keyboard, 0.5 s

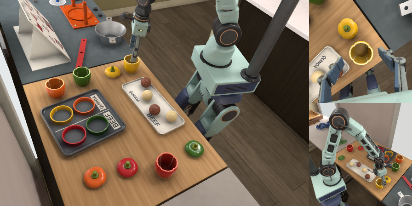R -13 755 1032, -14 99 -2, -12 0 99, 100. Base. Camera 872, 9 73 68, 99 -12 0

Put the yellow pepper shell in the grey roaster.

> a2 f30
